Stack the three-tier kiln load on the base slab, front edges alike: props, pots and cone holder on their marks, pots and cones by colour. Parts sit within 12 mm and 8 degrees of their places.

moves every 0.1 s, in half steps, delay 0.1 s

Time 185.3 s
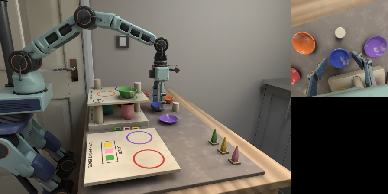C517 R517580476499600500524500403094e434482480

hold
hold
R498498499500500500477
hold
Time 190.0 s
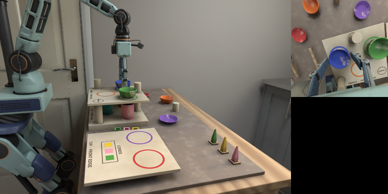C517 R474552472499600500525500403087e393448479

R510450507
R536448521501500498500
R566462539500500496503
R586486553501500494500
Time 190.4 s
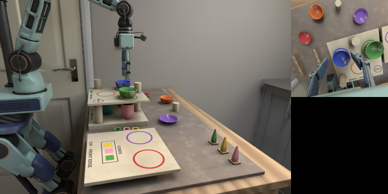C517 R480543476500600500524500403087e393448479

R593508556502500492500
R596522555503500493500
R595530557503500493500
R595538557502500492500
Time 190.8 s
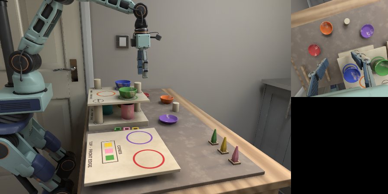C517 R499544488504600501524500403090e408455483

R593546556502500492503
R588554552502500492500
R582564547502500490500
R572576540
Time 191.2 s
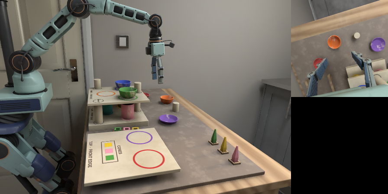C517 R519555499509600502524500403093e424470488

R561584531501500494500
R542580519
R524562511
R510532502502500496500
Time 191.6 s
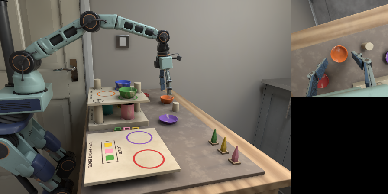C517 R530571505511599502524500403093e435485491

R503512499
hold
R500500500
hold
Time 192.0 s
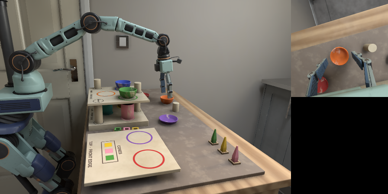C517 R530574505513599503524500403093e436486491

hold
R502518501
R504534502
R504536502
R504524502
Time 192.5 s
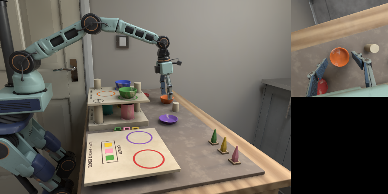C517 R531578506512599503524500403093e437488492

R502512501
hold
hold
R500498500500500500478
hold
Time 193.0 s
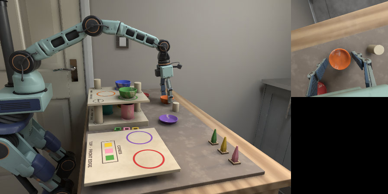C517 R531581506513599503524500403093e438490492

hold
hold
hold
hold
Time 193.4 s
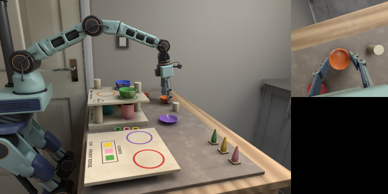C517 R531581506513599503524500403073e438490492

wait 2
R498476499
R497450496
R491418491
R479402484
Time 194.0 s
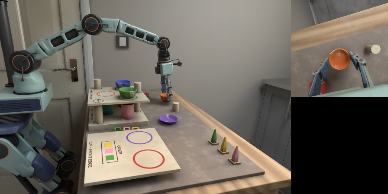C517 R531576506513599503524500403073e437487491

R464400472
R452406465
R441422455
R431432448
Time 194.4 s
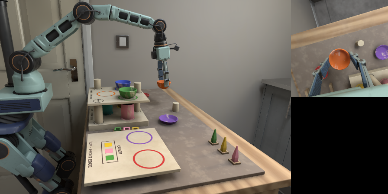C517 R524555500513599503524500403073e428474488

R423446442
R419456438
R416466434
R416474434
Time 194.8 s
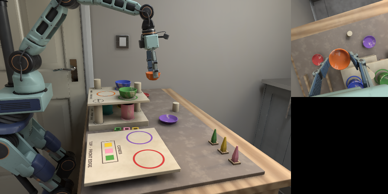C517 R508543488513599503524500403073e411458482

R413482435
R410486434
R411490434
R412494433
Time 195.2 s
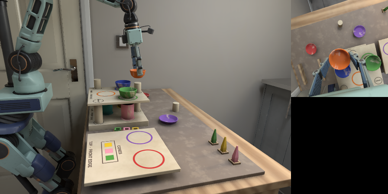C517 R489538474513599503524500403073e394448478

R410500432
R412508433
R417524437
R425540443
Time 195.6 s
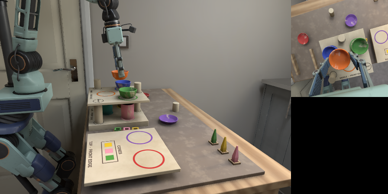C517 R470538459513599504524500403073e378443476

R448550460
R474548479
R492530494
hold
